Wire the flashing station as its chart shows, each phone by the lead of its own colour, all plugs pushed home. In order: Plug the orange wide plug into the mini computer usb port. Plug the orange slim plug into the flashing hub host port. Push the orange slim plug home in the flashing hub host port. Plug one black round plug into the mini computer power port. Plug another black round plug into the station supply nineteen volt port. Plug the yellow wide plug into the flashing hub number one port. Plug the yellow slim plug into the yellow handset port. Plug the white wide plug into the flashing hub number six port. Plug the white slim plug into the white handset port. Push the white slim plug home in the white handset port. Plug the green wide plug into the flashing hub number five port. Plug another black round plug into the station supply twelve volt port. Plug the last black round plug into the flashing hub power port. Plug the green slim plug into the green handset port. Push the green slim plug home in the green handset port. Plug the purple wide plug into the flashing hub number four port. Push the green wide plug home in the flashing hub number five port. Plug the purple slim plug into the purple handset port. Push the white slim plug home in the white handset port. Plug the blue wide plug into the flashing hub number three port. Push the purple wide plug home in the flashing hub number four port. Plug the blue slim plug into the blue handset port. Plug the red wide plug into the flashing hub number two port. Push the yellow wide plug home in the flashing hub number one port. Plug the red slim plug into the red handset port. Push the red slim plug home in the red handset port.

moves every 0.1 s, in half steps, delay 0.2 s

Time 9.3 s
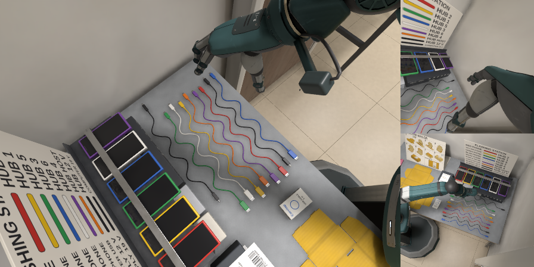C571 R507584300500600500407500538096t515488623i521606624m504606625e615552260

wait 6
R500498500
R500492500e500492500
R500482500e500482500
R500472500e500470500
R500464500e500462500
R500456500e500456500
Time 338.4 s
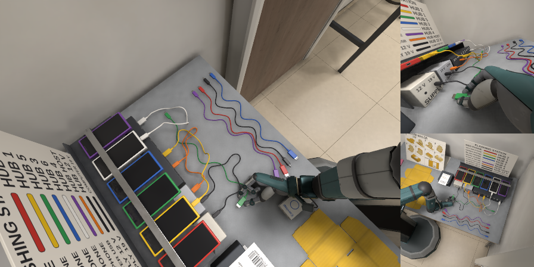C571 R525678249431546444437499577003t518534625i517560626m506544565e570569257

Rt499520493i502481493
Rt499521492i502480492m500501499
Rt499522492i502480492m500501498
hold
hold
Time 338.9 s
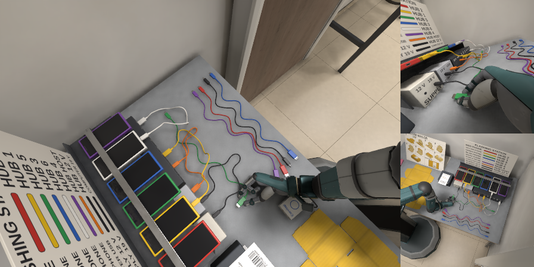C571 R525678249431546444437499578003t518534625i517559626m506545565e570569257

R506506503
R506498503
R505492504
R505484504
R501472502t501519494i503483494m500500499
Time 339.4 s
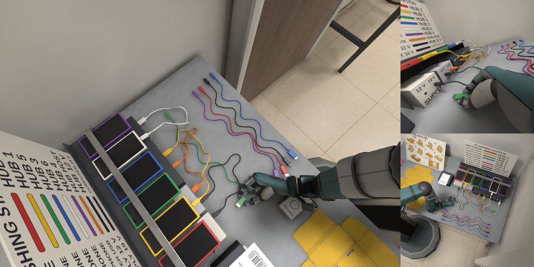C571 R525678249431547444437499578003t517534625i516559626m506545563e570568257

R500468500t500513496i502488496
R500478500t500511497i502490497
R500492500
hold
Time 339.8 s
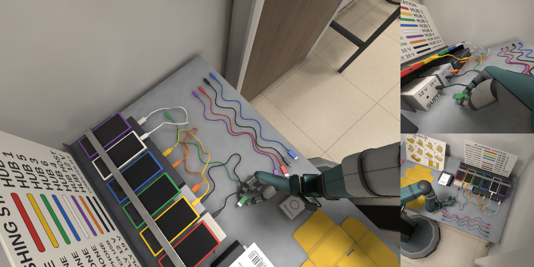C571 R525674249431547445437500578003t516534625i516559626m507545563e569563257

hold
hold
hold
hold
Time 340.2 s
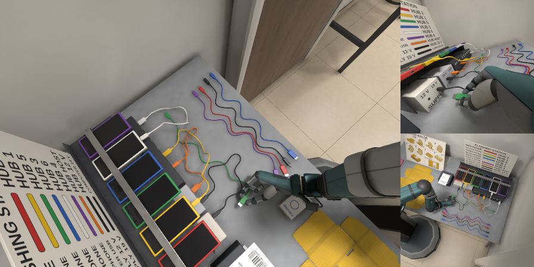C571 R525672249431547445437500578003t515534625i516560626m507545562e569562257

R514454504510498492500
R526410511518494483500
R535386513522492479500t501513496i501488496
R535388510521490477500t501515495i501486495
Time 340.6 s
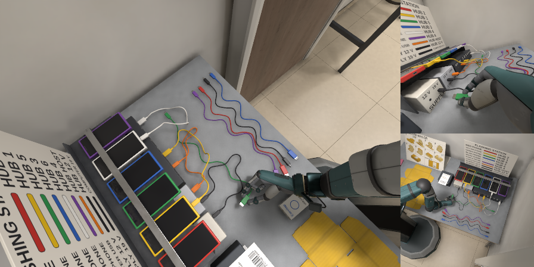C571 R527666250434552446436499577003t515534625i516560626m507545562e569559257

R533386509521490477500t501516495i502485495
R533386509521488477500t502518494i503483494
R533386509521488477500t502519493i503481493
R530388509518488479500t502521493i504479492
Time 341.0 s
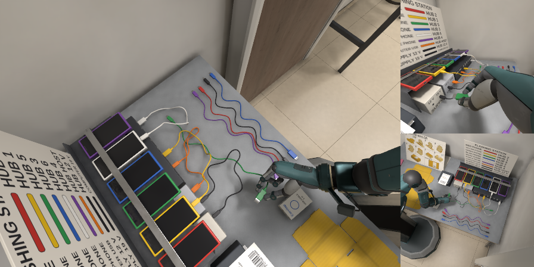C571 R533647252445567451432498573003t515534625i515560626m507545562e577527259

R521388509514492483500
R509392509509494488500
R498394508
R489396506t503518494i501482493
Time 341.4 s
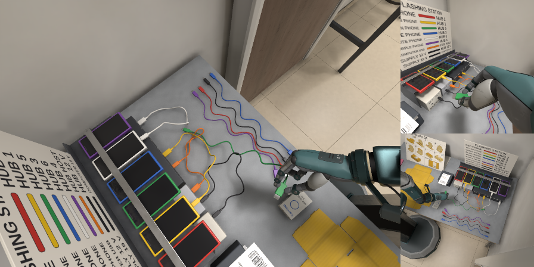C571 R539625255458580456426499568002t515535625i517560626m507545562e597498259

R485398506t502512496i499487495
R485398506499502498500t503510497i499489496
R484398509
R483400511500502500500
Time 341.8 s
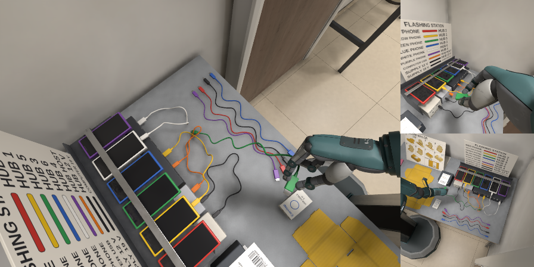C571 R538603256461582458426499567002t514535625i517560626m507545562e620483258

R478412519500504500500
R473428526500506500500
R465446535500506500500
R460462543500508500500
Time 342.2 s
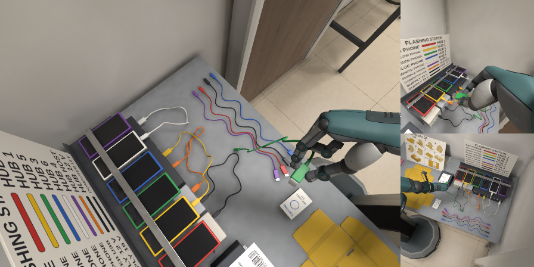C571 R534582259460582459428500569003t516534625i515560626m507545562e637478257

R453486544500508500500
R448510542500506500500t500511497
R444526540501506502500t499512496i502488496
R446532539501506502500
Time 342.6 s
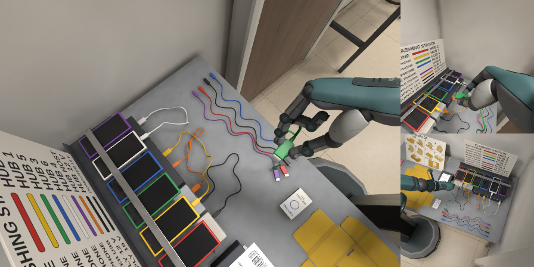C571 R527575266459582460431500572003t516534625i515560626m507545562e637478258

R448534538501506502500t500514496i502486496
R448534538t501516495i503484495
R447536536500504500500t501518494i503483494
R450534534500504500500t501519493i503481492
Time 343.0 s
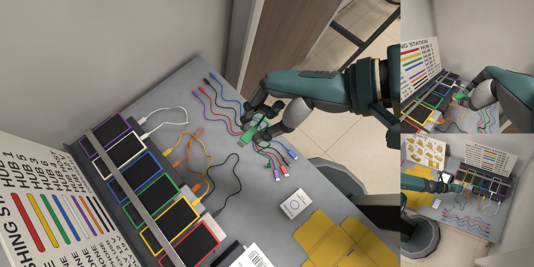C571 R514582275457582462434500575003t515534625i515560626m507545562e624482261

R470522524t501521493i503479492
R491508512501502502500
Rt501516495i503485495
Rt501511497i502489497
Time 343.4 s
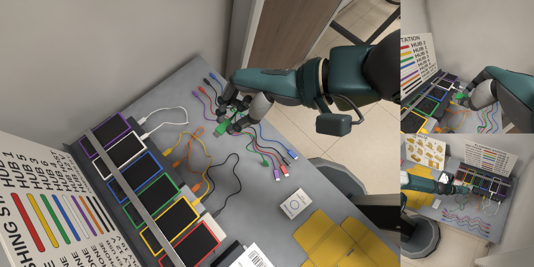C571 R505588280456582463436500577003t515535625i515560626m507545562e613487264

hold
hold
Rt501511497
B505500500
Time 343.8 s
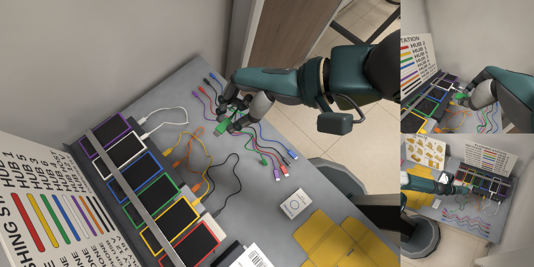C571 R506588280456582464436499577003t515534625i516560626m507545562e613487265

B517500500
B533500501
B546500502
B556500503
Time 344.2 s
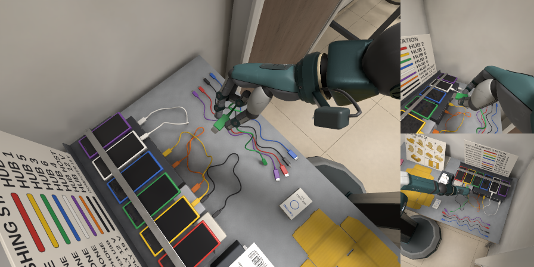C571 R504587283455582464436499577003t515534625i516560626m507545562e611487267

B561500503
B561500503
B556500502
B547500502
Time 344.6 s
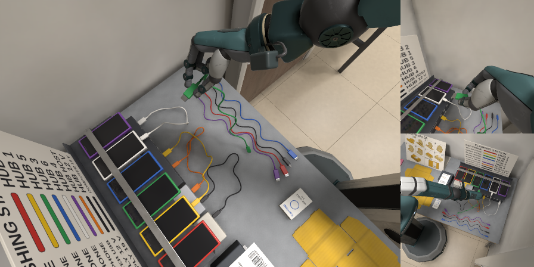C571 R488588301456582464436499577003t515534625i516560626m507545562e598487283

R503498496500500500500 B533500501
B517500501
hold
hold
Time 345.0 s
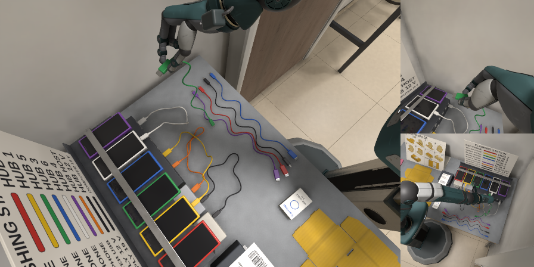C571 R477588314456582463435500576003t515534625i516560626m507545562e585487297

hold
hold
hold
hold
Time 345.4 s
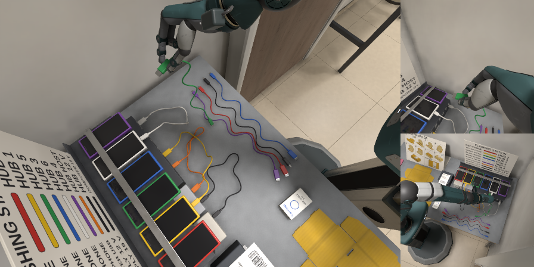C571 R477588313456582463435500576003t515534625i516560626m507545562e584487298

hold
hold
R488540502496502502500
R474582503496504505500
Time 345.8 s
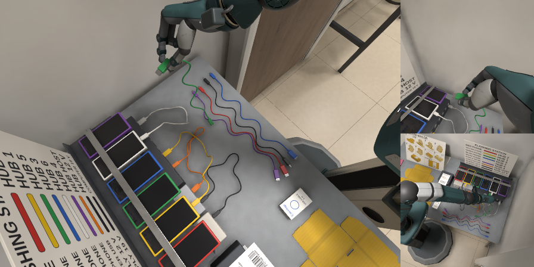C571 R477588313456582463435500576003t515534625i516560626m507545562e584487298

R466606505494504506500t501512496i502487496
R466604505495504507500t501514496i502485495
R471602505495506507500t501516495i502484494
R472602506495506507500t502517494i503482493
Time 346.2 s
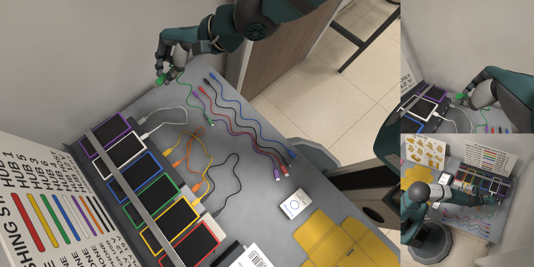C571 R472601314454580462437500578003t515534625i516560626m507545562e574495301

R470604507494506506500t502519493i504481492
R468606508494506506500t502521492i504479492
R472604511493508508500
R473602513493508508500i501480492
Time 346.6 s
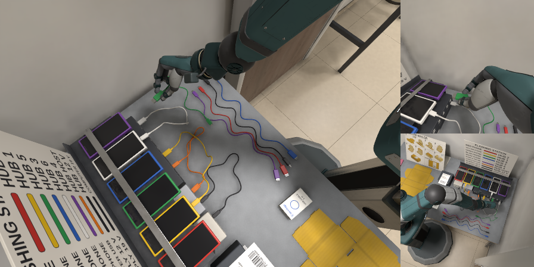C571 R465625315449576461440501580003t515534625i517559626m507545562e559510304

R472602511495506507500
R469604506495504507500
R467602502495504507500
R468596499494504506500
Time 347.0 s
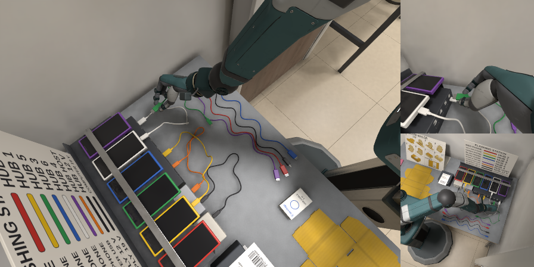C571 R459646316443572460443502582002t513535625i515560626m507545562e549530306

R474576498
R480552497499500503500
R482532496t505521493
R485524494t504518494i503482493
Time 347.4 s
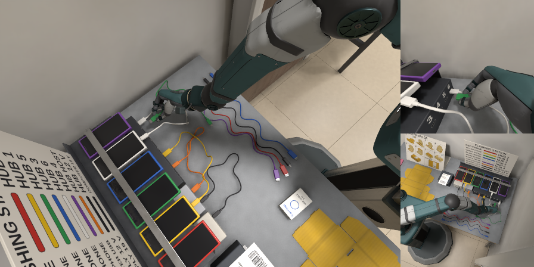C571 R452663315441569458444503583002t514535625i515560626m507545562e543550306

R484520491498498501500t504512496i502488496
R484518488t502511497i502489497
R489510492
R496504497
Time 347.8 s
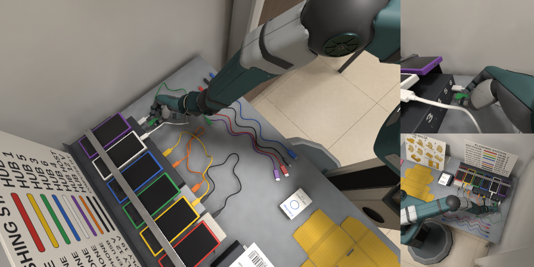C571 R449668314441568457444503583003t515534625i516560626m507545562e542558305

hold
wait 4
R496500497503498501500
R493500495
R492502493
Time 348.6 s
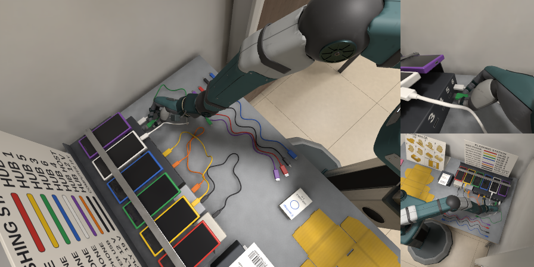C571 R448669313441568457443503582003t516534625i516560626m507545562e542560305

R493502495500498500500
R495500496
R496498497
R496498497
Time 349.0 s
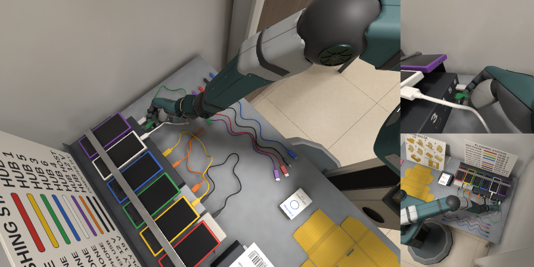C571 R446670312441568457442502582003t516534625i516560626m507545562e542561304

R498500496
hold
R499500498
R499500498t500513496i502487495
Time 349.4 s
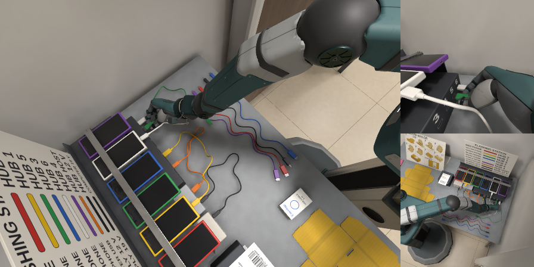C571 R446670311441568456442502581003t515534625i516560626m507545562e542562304

Rt500515495i502485494
R499500498t501517495i503483494
R499500498t501515495i502485495
Rt502511497i502489497
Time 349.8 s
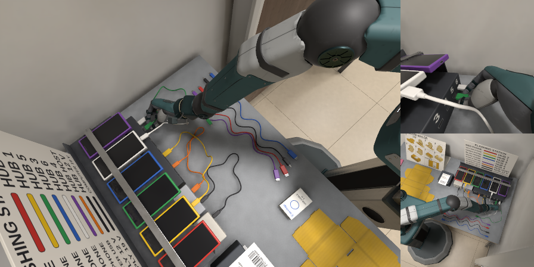C571 R446670311441568456442502581003t515534625i516560626m507545562e542562304

Rt502512497i502486496
Rt502510497i502488496
Rt502512496i502486495
Rt502515495i502483494
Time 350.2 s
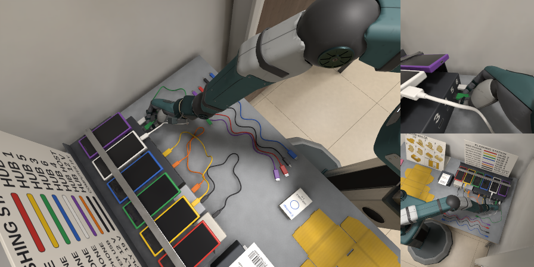C571 R446670311441568456442502581003t515535625i516561626m507545562e542562304

R499502498t502517494i503482494
Rt502519493i503481493
R498502496t503521493i504479492
R497502495501498502500t502520493
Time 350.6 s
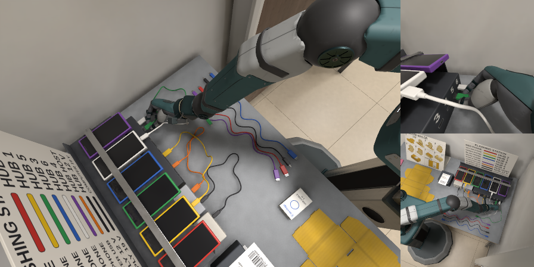C571 R446670311441568456442502581003t515535625i515560626m507545562e542562304

hold
R495500496
R494500494
hold
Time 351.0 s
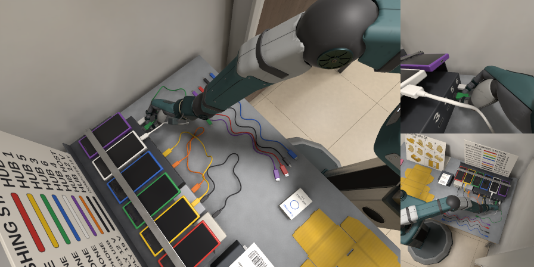C571 R446670311441568456441501581002t515536625i518560626m507545562e542562303

hold
Rt505519493
hold
hold
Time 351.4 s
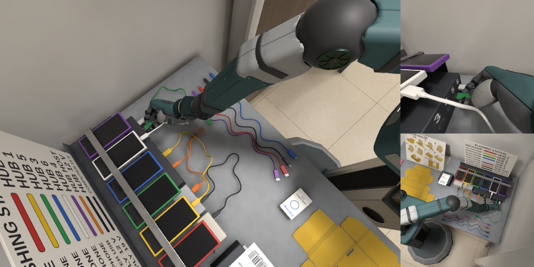C571 R445670310441568456441501581002t513536624i518560626m507545562e542563303

hold
R498502492
R497502490t506519493
hold
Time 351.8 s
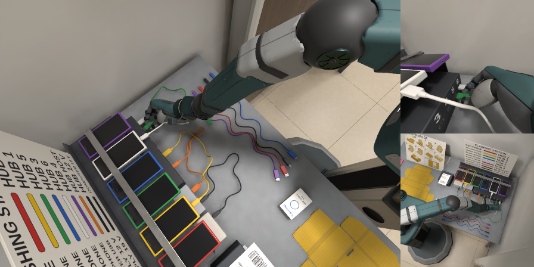C571 R445670310441568456441501581001t514536624i518560626m507545562e542562303

R494502489
R494502489502498499500
hold
hold
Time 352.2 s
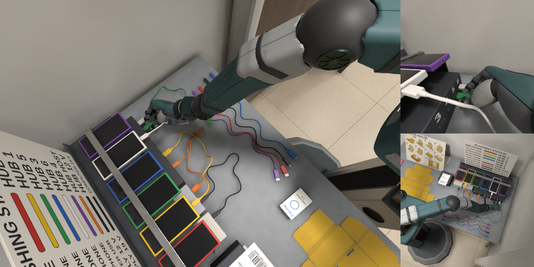C571 R445670310441568456441501581001t514536624i518561626m507545562e542563303

hold
R497500495
hold
R496500497
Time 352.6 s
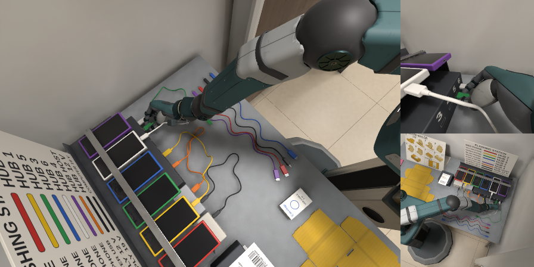C571 R445670310442568456441501580002t515536624i518561626m507545562e542563303

Rt505518493
hold
hold
R498500496
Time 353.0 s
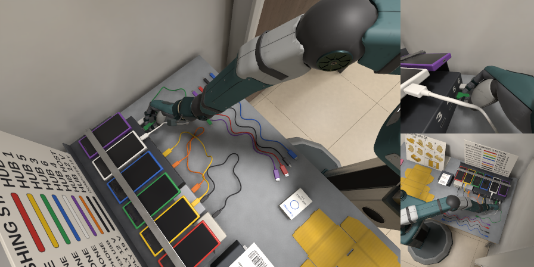C571 R445670310442568456441501580002t515536624i518561626m507545562e542563303

R499500498
R500498500
hold
hold
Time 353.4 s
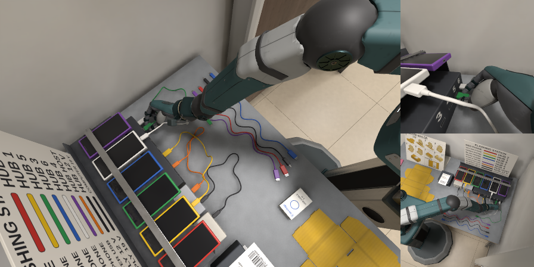C571 R445670310442568456441501580002t516536624i518561626m507545562e542563303

Rt504514496i501483494
R500500500t502505499i500494499
Rt500499500i500501500
Rt500497500i500503500
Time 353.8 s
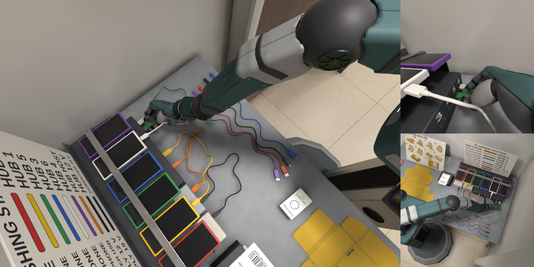C571 R445670310442569456441501580002t516535625i518561626m507545562e542562303

Rt500495499i500505499
Rt500495499i499504499m500499505
Ri498503499m500499506
Rt499499500m500501507
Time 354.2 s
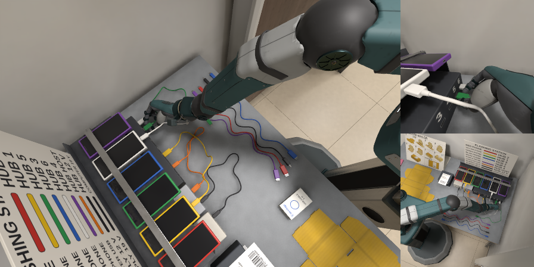C571 R445670310442568456441501580007t516531624i518563626m507545562e542562303

Ri498502500m500500506
R501500502i497502500m500499506
R505500504497502499500
R509498509m500500502
